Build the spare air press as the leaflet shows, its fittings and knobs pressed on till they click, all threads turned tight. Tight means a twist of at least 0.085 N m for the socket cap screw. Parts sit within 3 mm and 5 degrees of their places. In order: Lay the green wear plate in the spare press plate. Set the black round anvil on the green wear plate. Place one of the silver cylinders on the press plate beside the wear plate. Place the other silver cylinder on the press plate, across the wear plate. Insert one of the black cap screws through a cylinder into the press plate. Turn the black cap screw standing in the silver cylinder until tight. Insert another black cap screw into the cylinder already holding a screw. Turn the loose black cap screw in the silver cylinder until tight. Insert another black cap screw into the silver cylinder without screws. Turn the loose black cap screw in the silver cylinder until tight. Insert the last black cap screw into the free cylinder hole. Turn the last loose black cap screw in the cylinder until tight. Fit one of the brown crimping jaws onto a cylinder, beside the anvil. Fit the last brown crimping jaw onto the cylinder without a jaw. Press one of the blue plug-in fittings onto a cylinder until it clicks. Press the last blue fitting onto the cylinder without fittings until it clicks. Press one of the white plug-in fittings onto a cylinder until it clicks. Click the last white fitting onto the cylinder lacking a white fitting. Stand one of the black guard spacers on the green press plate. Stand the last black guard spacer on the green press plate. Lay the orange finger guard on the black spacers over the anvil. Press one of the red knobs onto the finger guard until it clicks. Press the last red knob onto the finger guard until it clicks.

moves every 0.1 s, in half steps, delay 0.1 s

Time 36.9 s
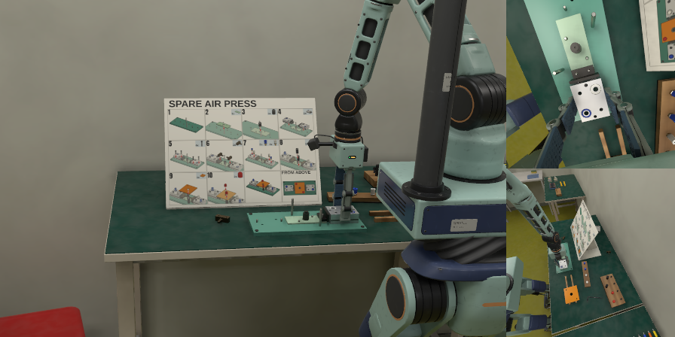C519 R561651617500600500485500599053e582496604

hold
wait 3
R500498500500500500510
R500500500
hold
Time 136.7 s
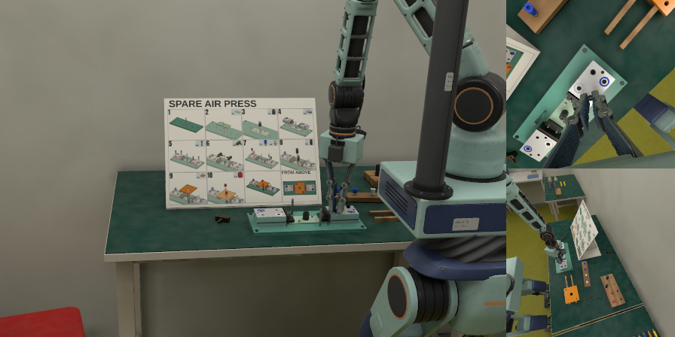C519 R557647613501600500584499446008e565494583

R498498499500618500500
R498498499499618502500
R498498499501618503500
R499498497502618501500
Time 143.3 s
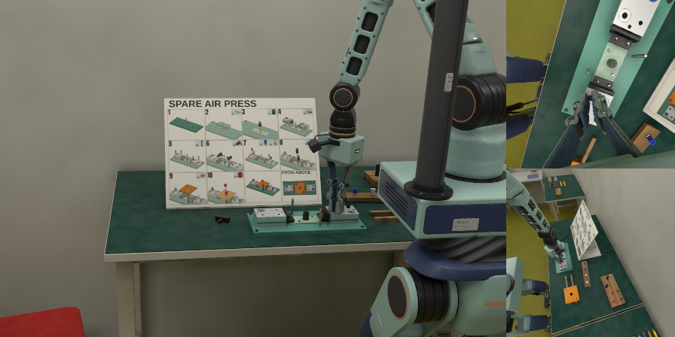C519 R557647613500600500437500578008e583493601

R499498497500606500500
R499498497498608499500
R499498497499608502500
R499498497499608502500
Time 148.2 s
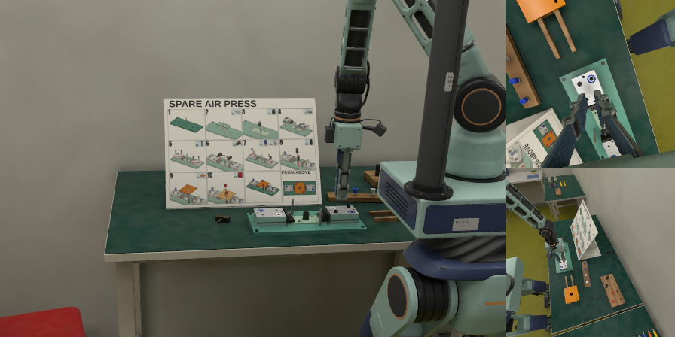C519 R562638619501600501506501400017e564492574

R566500594501432498500
R567500596500432500500
R567498596500432500500
R568498595501432498500
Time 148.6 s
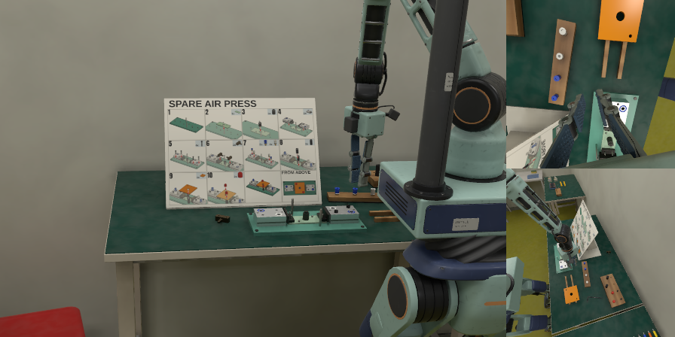C519 R576636640501600501553500415024e573493591

R567498592501434498500
R569498597501432498500
R568498595500432500500e546526561
R566498594500432500500
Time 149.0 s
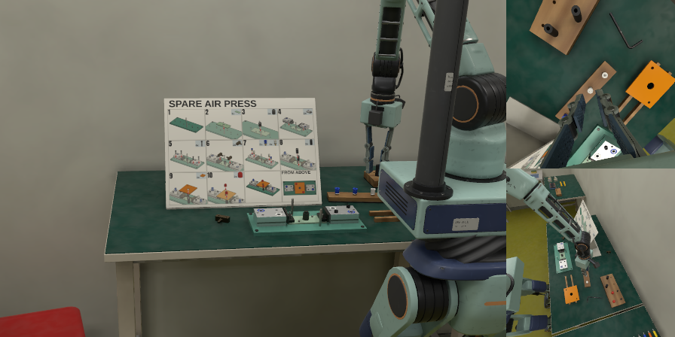C519 R591636661501600500588499453024e583497606

R568500595502432501500
R568500595502432501500
R568498595503432499500
R565498593503434499500
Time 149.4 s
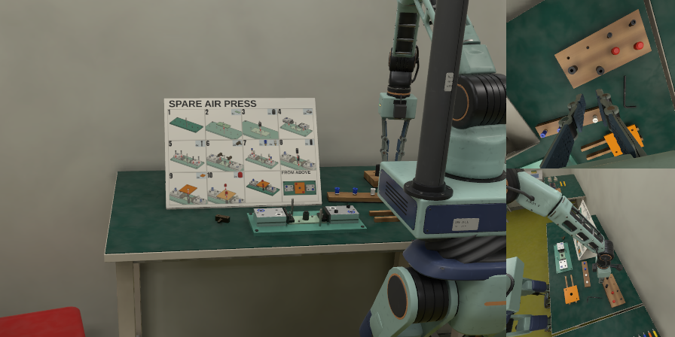C519 R606636682500600499600500503024e595504619

R562498588500438500500
R556502576500444500500
R536514553503462499500
R519524528503480499500
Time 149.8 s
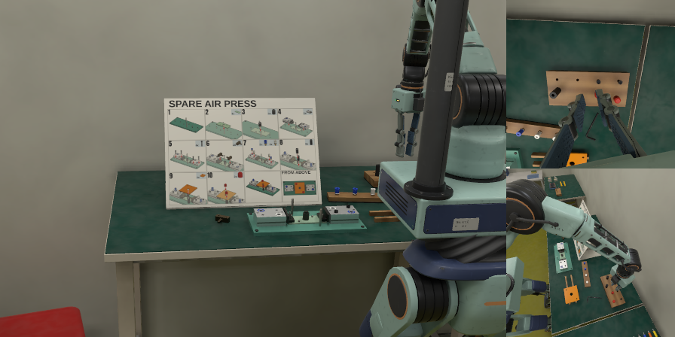C519 R619636700500600499588501548024e608515630

R504518511
hold
R500498500502500501500
hold
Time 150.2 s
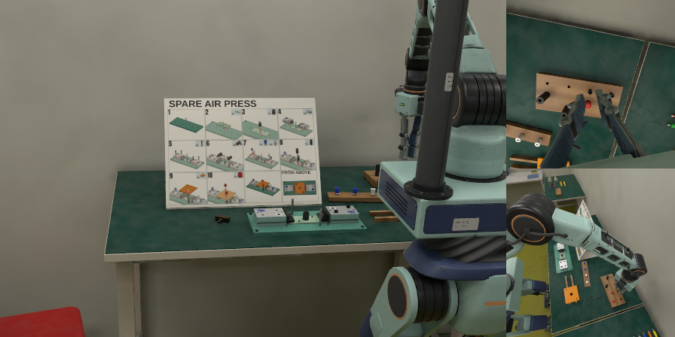C519 R622640704500600499583500556024e610519633

hold
R498520499
R498538499
R500544500
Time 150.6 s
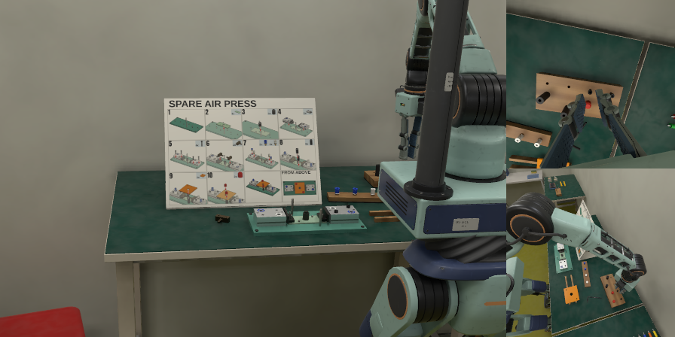C519 R622641704500600500583500556024e610520633

R500536500
R500520500
hold
hold
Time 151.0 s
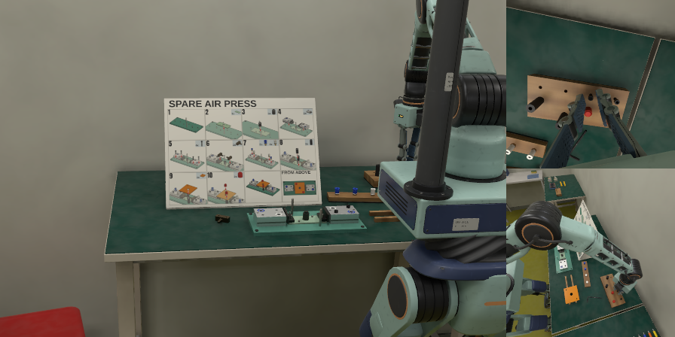C519 R622648704500600500583500556024e610524635

R500500500500500500476
R500500500
hold
hold
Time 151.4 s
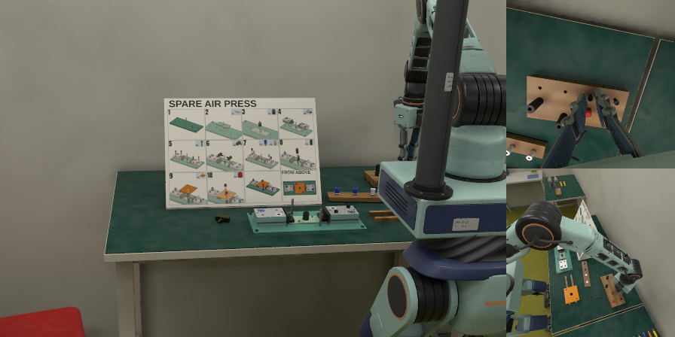C519 R622648704500600500583500556013e610524635

hold
hold
hold
hold
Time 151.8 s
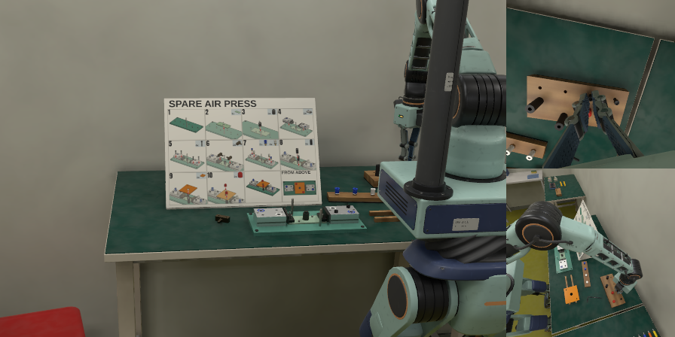C519 R622648704500600500583500556009e610524635

R500478500
R499454497
R494426493500494500500
R484414482500482500500
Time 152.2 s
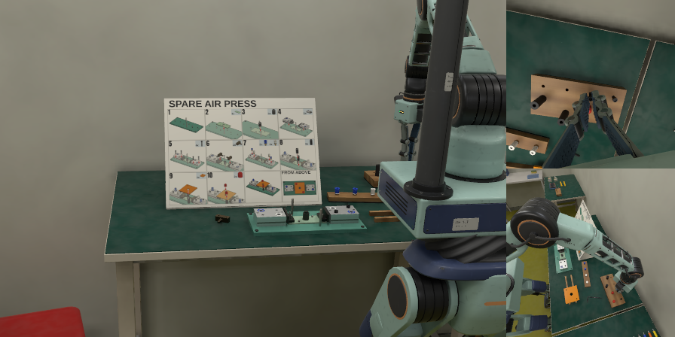C519 R621643704500600500583500556009e610521634

R461434459500456500500e484438456
R439470439498434499500
R429492432498424499500
R427498427498420499500
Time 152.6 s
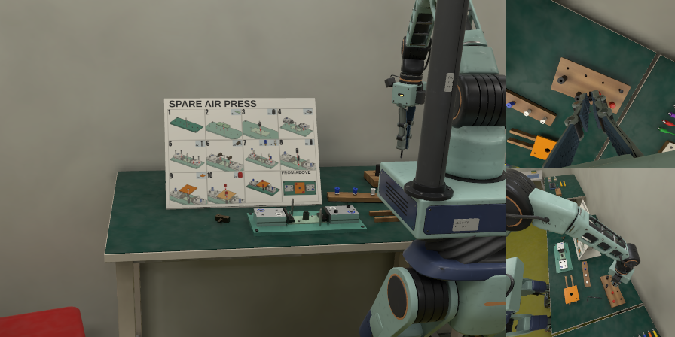C519 R614630696500600501562499578009e608508625

R429502428498422499500
R427502427498420499500
R427500427498420499500
R430500429497422501500
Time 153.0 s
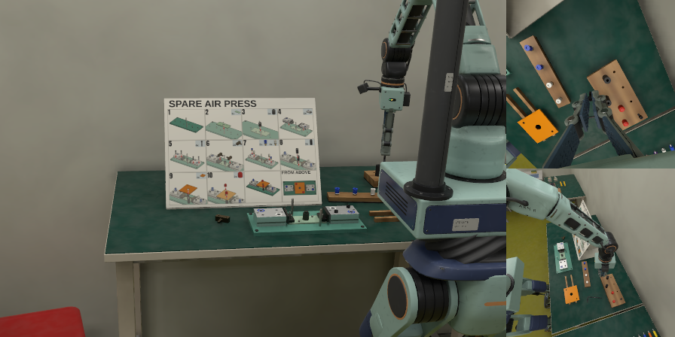C519 R597630680500600500506500600009e605499616

R430502431497422501500
R430502431500422500500
R428500430500422500500
R429500428497422501500
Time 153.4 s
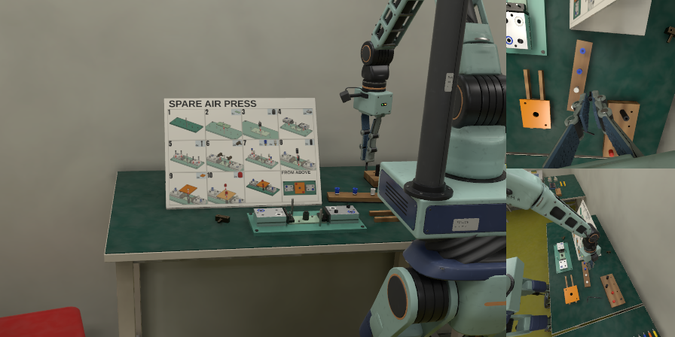C519 R582630664500600500447500585009e603494610

R429500428497420501500
R426500429499420502500
R428500430499422502500
R430500431500424500500
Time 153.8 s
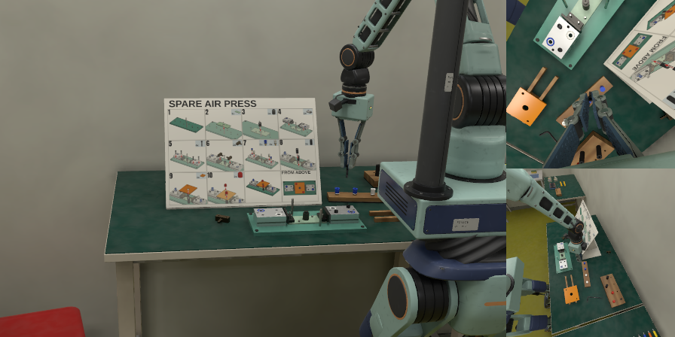C519 R564630646500600500406500533009e600491605

R423502432500422500500e472498490
R421500436499422502500e469502496
R421500440497422501500e472508503
R418500443499422502500e473514508
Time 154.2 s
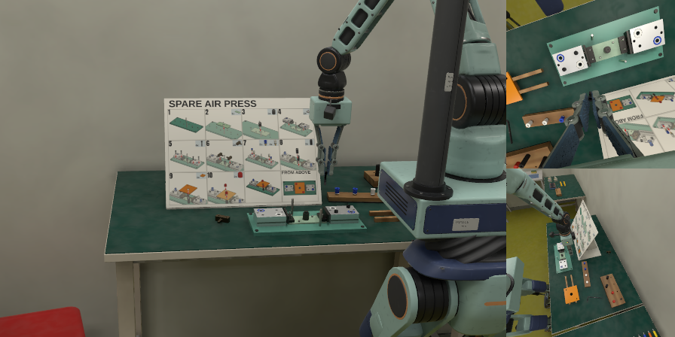C519 R549630633500600500402500480009e595491603

R416502447500424500500
R415500448500424500500
R420500453499428502500
R426504455499432502500
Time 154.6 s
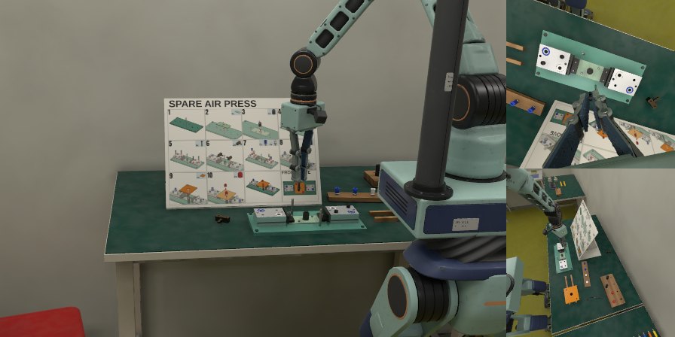C519 R531630621500600499430500428009e588494605

R452520471499456502500
R476530485499478502500
R491522496
hold
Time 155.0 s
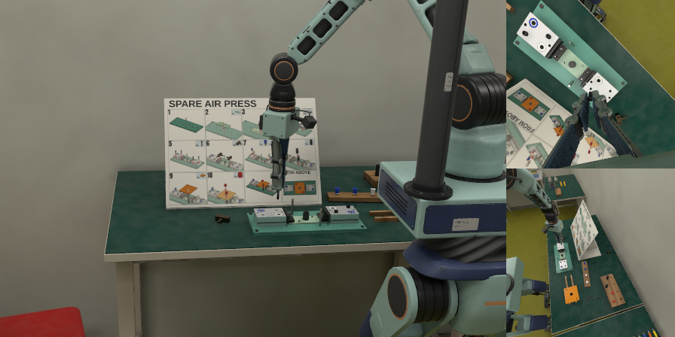C519 R520634614500600499460499408009e581500609

R502500501500500500500
hold
hold
hold
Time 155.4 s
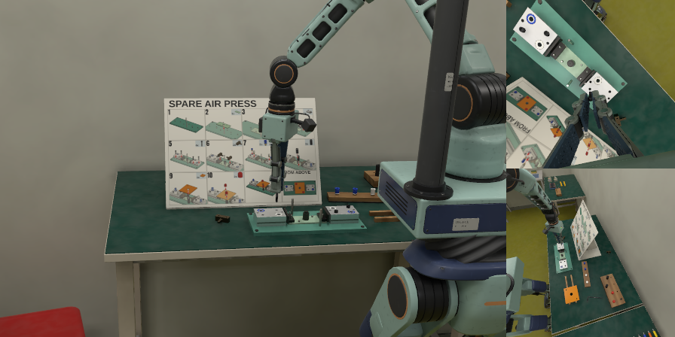C519 R519635614499600499461498408009e580501609

R500502500502500501500
R502506501
R502510501
R502510501
R500510500
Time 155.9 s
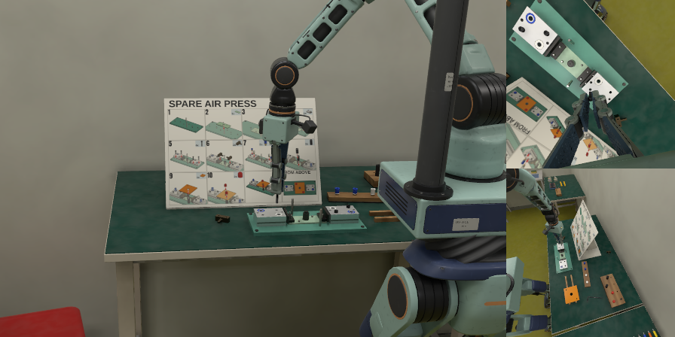C519 R520636614499600499461499408009e580501609

R500510500
R500510500
R500510500
R500512500
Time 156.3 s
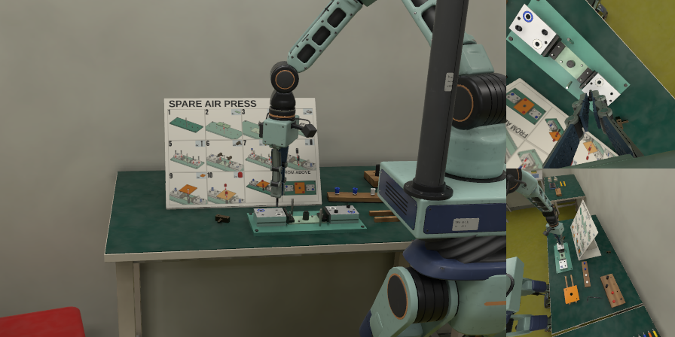C519 R520638614499600499461499408009e579502610

R500510500
R500510500
R500510500
R500510500
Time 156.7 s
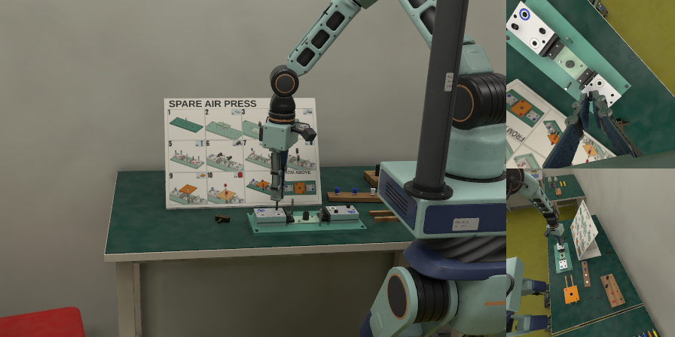C519 R520640614499600499461499408009e578503610

R500510500
R500510500
R499510502
R499510502
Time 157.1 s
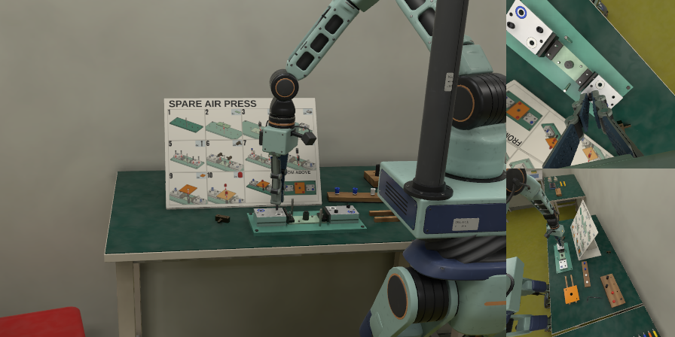C519 R520643614499600499461499408009e576505611

R498512499
R498512499
R500510500
R500510500
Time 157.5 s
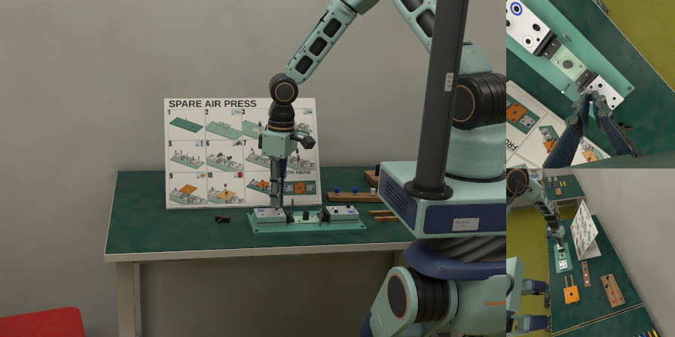C519 R520645614499600499461499408009e575506612

R500510500
R500510500
R500500500
hold
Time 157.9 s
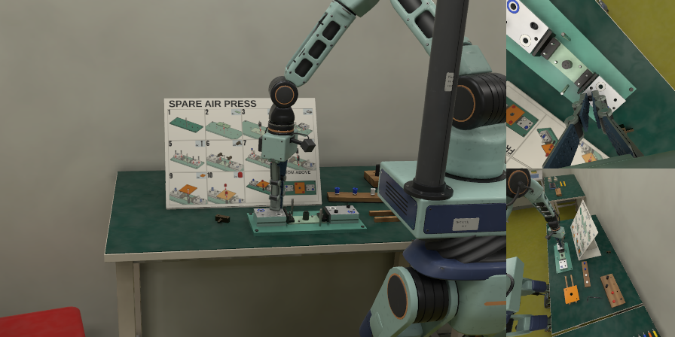C519 R520647614499600499461499408009e574507612

hold
hold
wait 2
R500502500499550502500
R500502500499598502500
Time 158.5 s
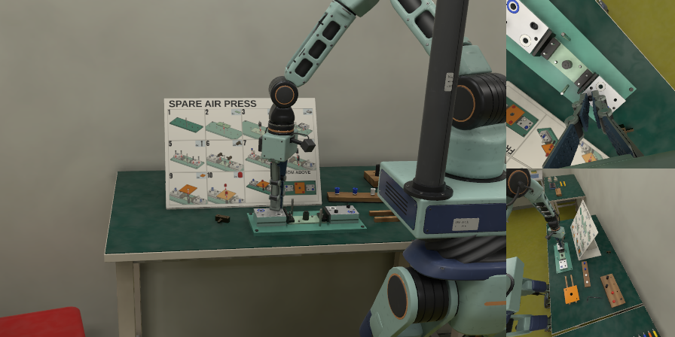C519 R520647614499600499461499408009e574507612

R500502500498612499500
R500502500498616499500
R501502498498616499500
R501502498498614499500e470490459
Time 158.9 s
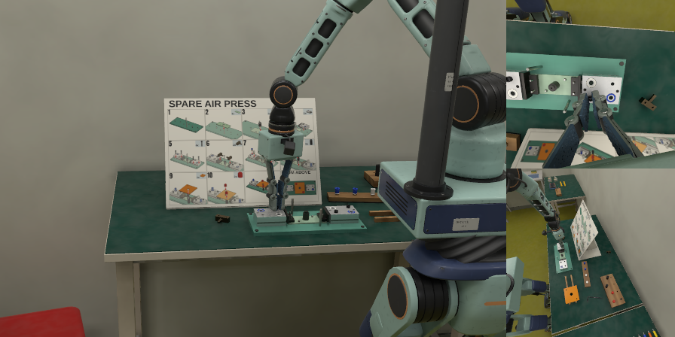C519 R520647615499600499406498465009e570504605

R501502498498616499500
R501502498498614499500
R501502498498616499500
R501500498498616499500
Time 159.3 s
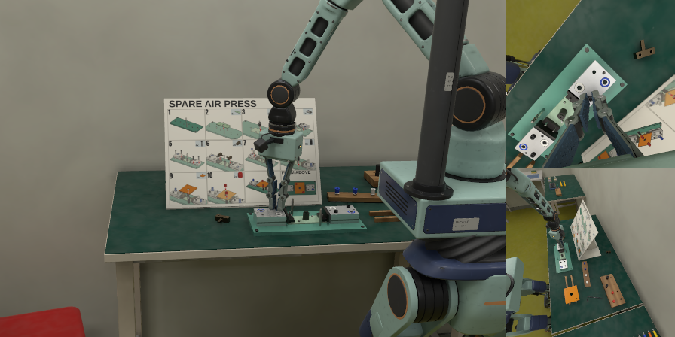C519 R520647615499600500413499549009e564502597

R501500498498612499500
R499500497498612499500
R499500497498614499500e472502458
R499500497500616500500
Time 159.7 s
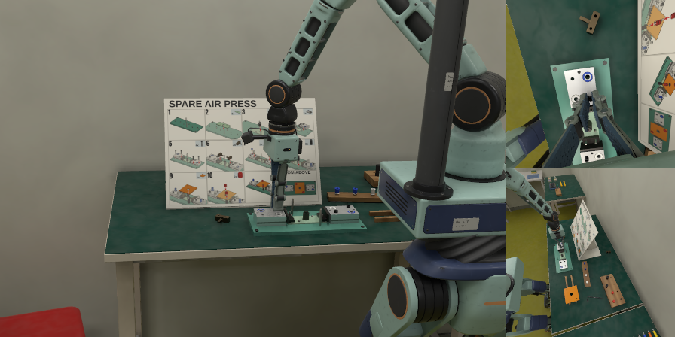C519 R520647615499600500493500600009e558502587

R499500497500616500500
R499500497497616501500
R499500497497614501500
R499500497498614499500
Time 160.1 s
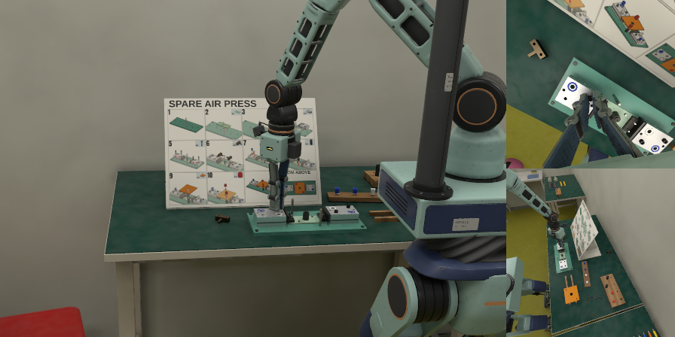C519 R520647615499600500566500575009e554502581

R499500497498616499500
R499500497499614502500e475512457
R499500497499616502500
R499500497498616499500
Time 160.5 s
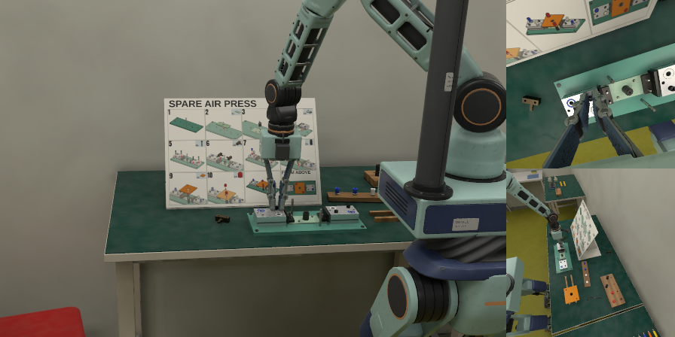C519 R520647615499600501599501487009e547505570

R499500497498612499500
R501500498500616500500
R501500498500614500500
R501500498499616502500
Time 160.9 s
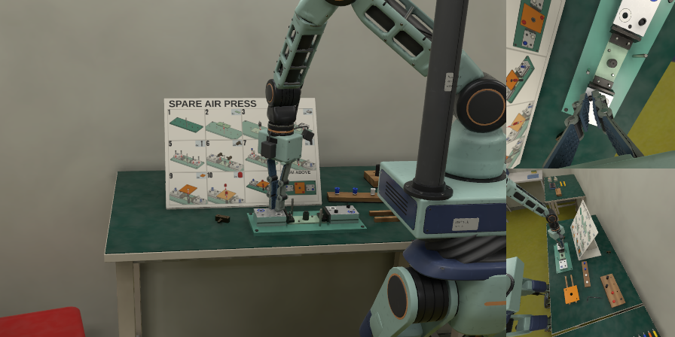C519 R520647615500600501562501422009e544508564

R501500498499612502500e478524460
R501500498500614500500
R501500498498616499500
R501498498498608499500
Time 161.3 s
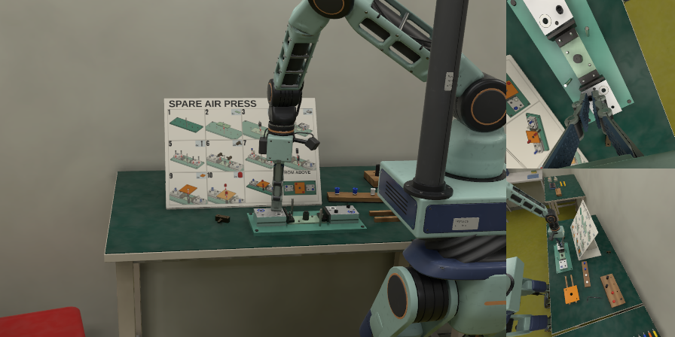C519 R520647615500600501480501402009e539514556

R501498498500568500500
hold
hold
hold
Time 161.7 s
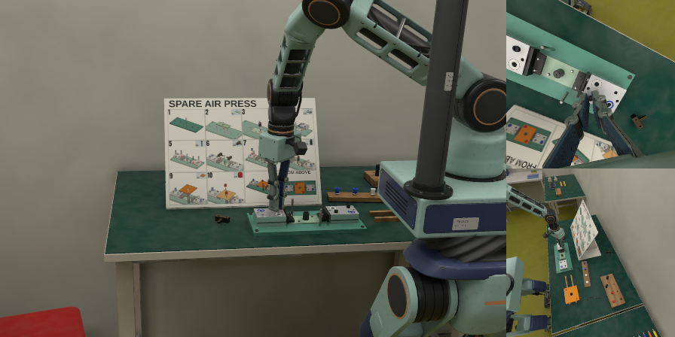C519 R520647615500600502433501425009e537517552

R500500500500500500500
hold
hold
hold
R500500500500500500500
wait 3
R500500500500500500510
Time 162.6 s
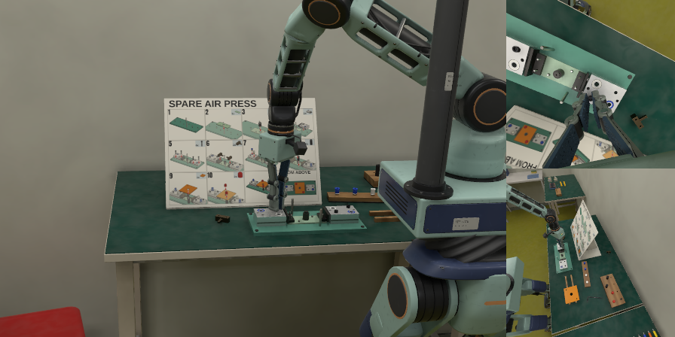C519 R520647616500600502433501426009e537517552

R500500500500500500507
hold
hold
R500500500500488500500
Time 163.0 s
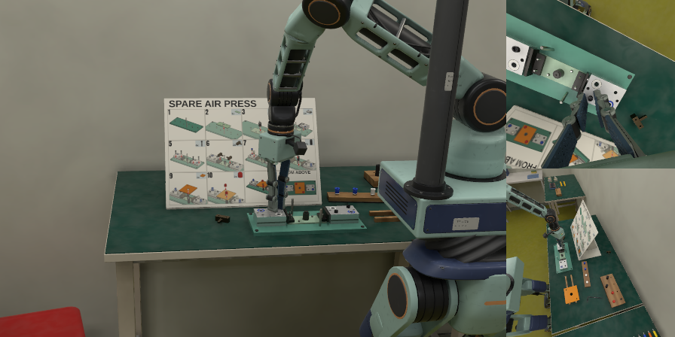C519 R520647615500600502433501426016e537517552

R501498498498444499500
R503498499499404497500
R502498501501388498500
R500500500500386500500e517478531
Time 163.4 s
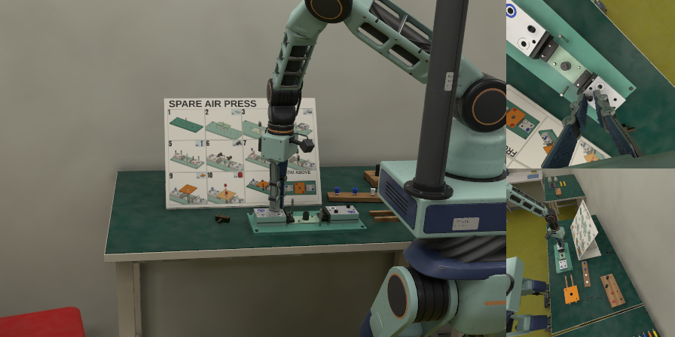C519 R520647615500600501467501406016e539514556

R500500500500384500500
R500500500500382500500
R500498500500384500500
R500498500501386498500
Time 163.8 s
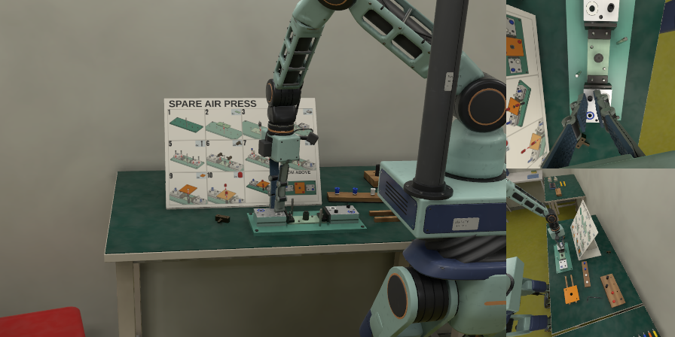C519 R520647615500600501552501414016e543509563

R500500500501386498500
R500500500500384500500
R499498502500384500500
R500500500500386500500e520490535
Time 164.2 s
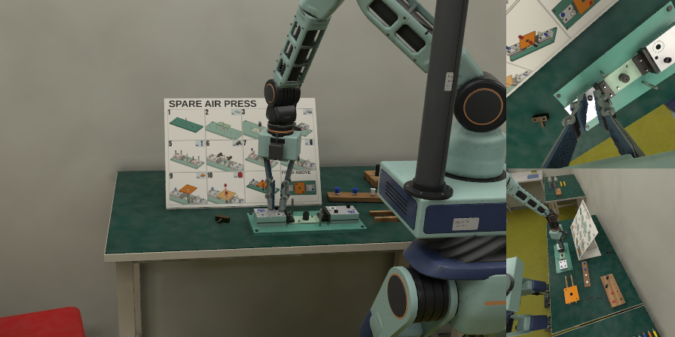C519 R520647615500600501599500485016e548505572

R500500500500384500500
R500500500501384498500
R500500500501384498500
R500500500500388500500
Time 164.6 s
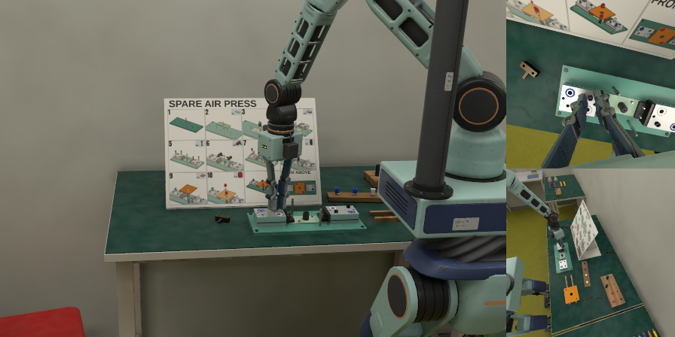C519 R520647615500600501574499567016e553502580

R500500500500386500500
R500500500500386500500
R500500500501386498500
R502500501501384498500e520500530
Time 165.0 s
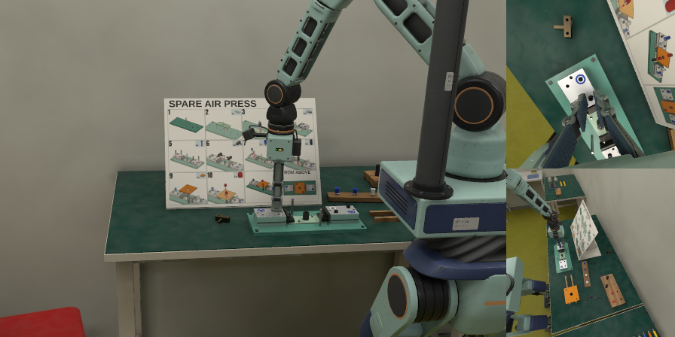C519 R520647615500600501497499600016e558501588

R500500500500386500500
R500500500500386500500
R502500501501384498500
R501500498501386498500
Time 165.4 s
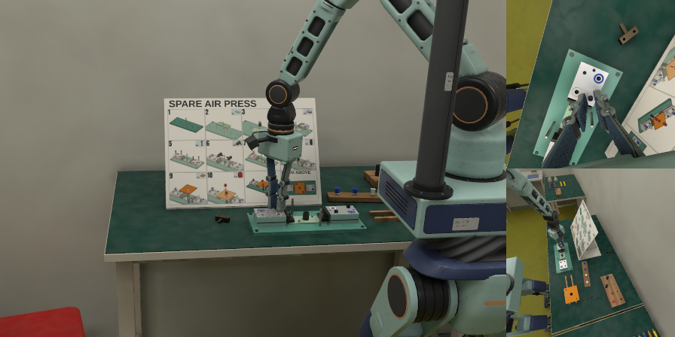C519 R520647615499600500420499560016e563502596

R500500500500386500500
R500500500500386500500e521508533
R500502500501384498500
R501502498501384498500
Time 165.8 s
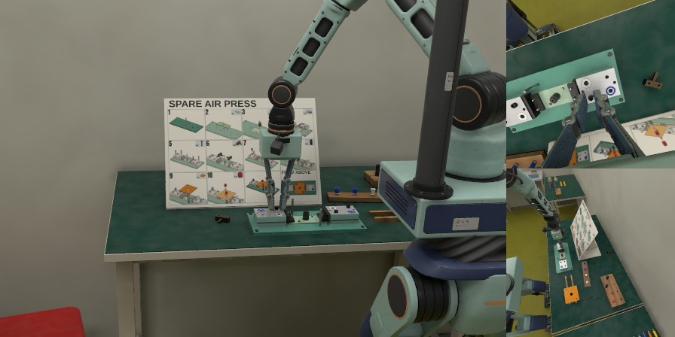C519 R520647615500600500402500478016e568503603

R502500501500386500500
R500500500500396500484
R500500500500438500500
hold
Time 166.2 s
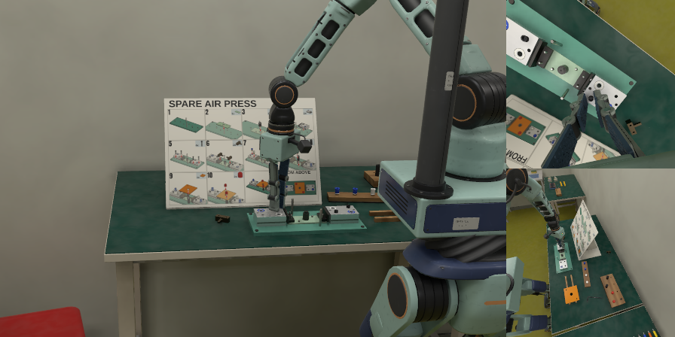C519 R520647614500600500453500412015e574506611

hold
hold
R500500500500500500500
R500500500500510500500
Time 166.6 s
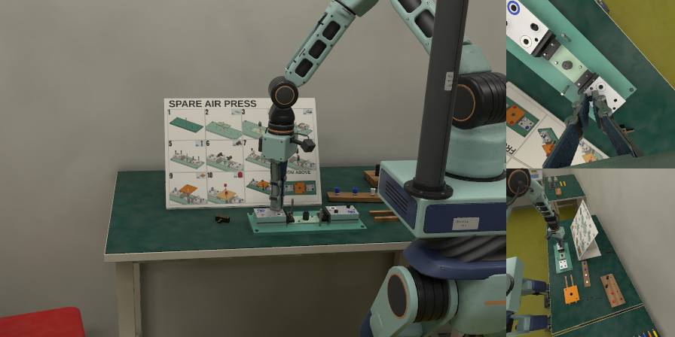C519 R520647614499600500460500408009e574507612

R500500500500554500500
R500500500500596500500
R500500500500612500500e474484460
R500500500499614502500
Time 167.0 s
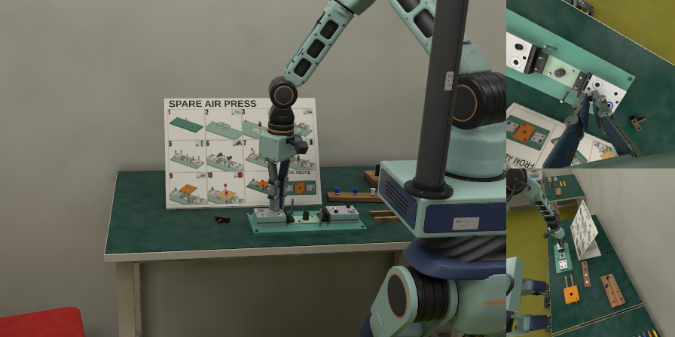C519 R520647614500600500429500430009e572505609

R500500500499616502500
R500500500500614500500
R500500500500614500500
R502500501500614500500e474492460
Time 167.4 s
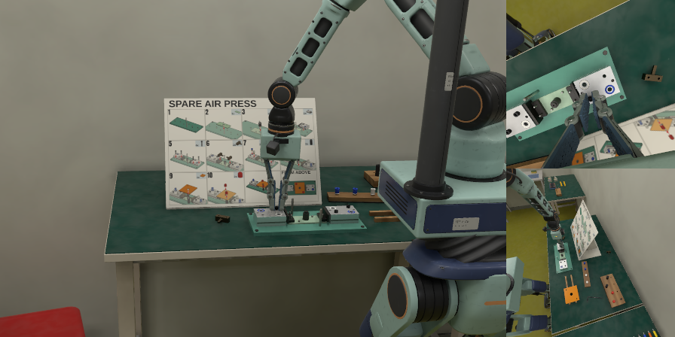C519 R520647614500600500402500521009e565502599

R502500501498614499500
R502500501498612499500
R502500501500616500500
R503500499500614500500
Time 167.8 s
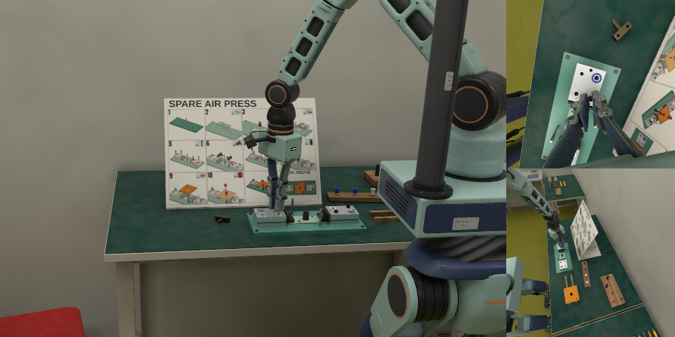C519 R520647615500600500445500583009e561502593

R503500499500614500500e474500458
R503500499500616500500
R503500499498616499500
R501500498498612499500
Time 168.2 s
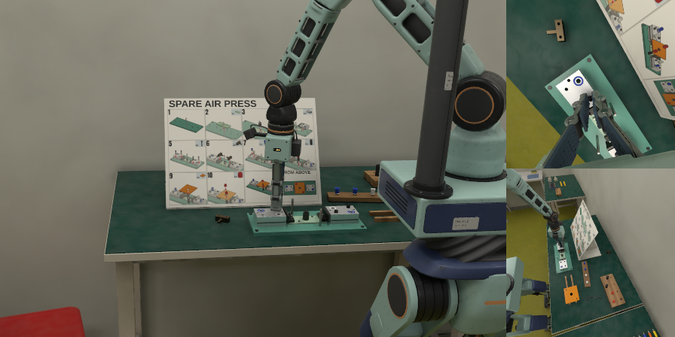C519 R520647615500600501530500595009e556502585

R501500498500614500500
R501500498500616500500
R501500498498616499500e475512457
R501500498498616499500
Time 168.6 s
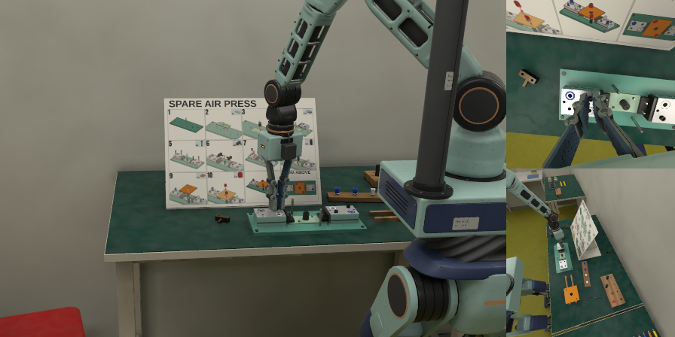C519 R520647615500600501592500539009e551503578

R501500498500612500500
R501500498500616500500
R501500498500614500500
R501500498500616500500e475522457
